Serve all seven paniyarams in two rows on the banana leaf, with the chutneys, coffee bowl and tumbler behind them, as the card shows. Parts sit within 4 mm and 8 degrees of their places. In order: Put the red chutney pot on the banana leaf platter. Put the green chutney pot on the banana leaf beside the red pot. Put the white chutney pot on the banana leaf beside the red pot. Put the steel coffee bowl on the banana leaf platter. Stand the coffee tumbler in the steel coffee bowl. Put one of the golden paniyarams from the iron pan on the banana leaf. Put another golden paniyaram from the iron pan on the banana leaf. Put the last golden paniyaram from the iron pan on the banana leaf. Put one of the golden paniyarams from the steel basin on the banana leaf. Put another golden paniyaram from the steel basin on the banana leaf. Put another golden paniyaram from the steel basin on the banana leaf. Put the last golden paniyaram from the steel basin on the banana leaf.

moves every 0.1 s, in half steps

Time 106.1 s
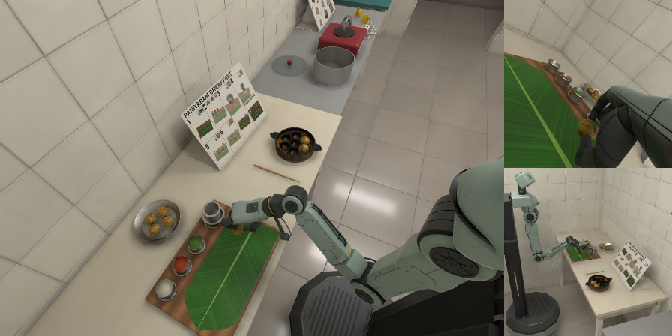C553 R476723346470595504405470503016t522531629i523581630m508553578r487550569e580716299

R479526467
R489524484500498502500
R496512494t500503499
Ri500497499m500500501r500500501
R500500500m500500502r500500502
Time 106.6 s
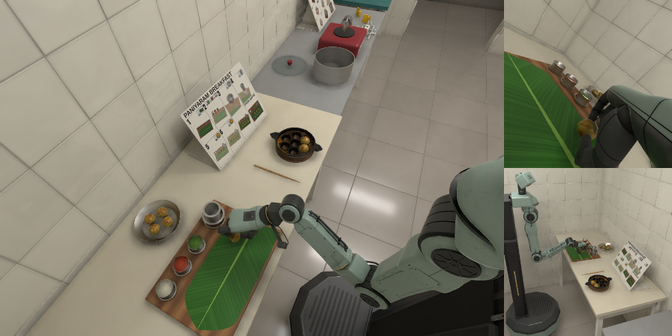C553 R474727342469595504405469502016t522531629i523581630m508553579r487550570e583717297

Rm500500503
R498502500r500499502
R494506502
R488510502500500502500
R486512502
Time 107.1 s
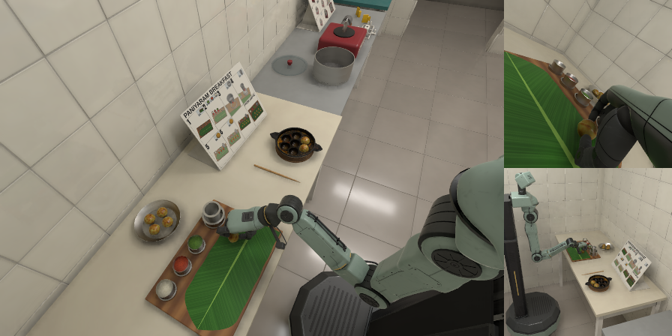C553 R472729342468595503405468502016t522531629i523581630m508553581r487549572e582717297

R486510502
R490508500
R492506500t500502499i500498499
Rt500501500i500499500
Rt500499500i500501500
